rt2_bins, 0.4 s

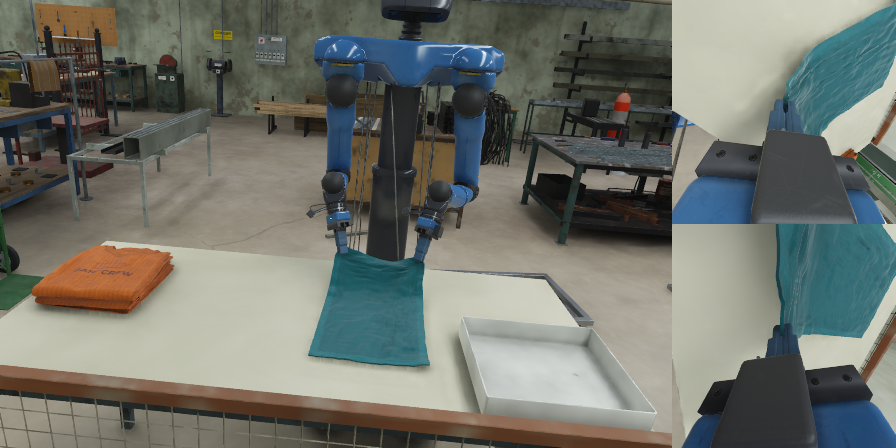R 342 -164 102, 41 23 -88, 79 39 47, 3. L 340 83 103, 42 -23 -88, 74 -48 47, 5. Base. Camera 1819 -109 736, -94 -5 -35, -8 99 6

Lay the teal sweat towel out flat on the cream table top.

0 118 126 120 125 132 132 255 118 127 120 130 133 123 237 128 128 128
